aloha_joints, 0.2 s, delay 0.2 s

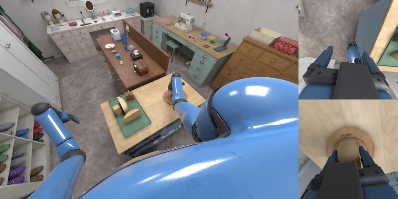R joints 32 36 51 0 -87 -113, 554 -515 89, 1 0 -100, 99 -17 1, 67. L joints 16 29 85 0 -114 -16, 575 354 204, 0 0 -100, 0 -100 0, 94. Torso joints 830. Base. Camera 94 -32 885, 51 -26 -82, -45 -89 0
[0.273, 0.507, 1.475, 0.000, -1.982, -0.273, 1.00, 0.566, 0.633, 0.892, 0.004, -1.520, -1.967, 0.72, 0.830, 0.000, 0.000, 0.000]

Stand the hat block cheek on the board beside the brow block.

[0.274, 0.506, 1.476, 0.000, -1.982, -0.274, 1.00, 0.561, 0.615, 1.011, 0.004, -1.619, -1.961, 0.72, 0.830, 0.000, 0.000, 0.000]
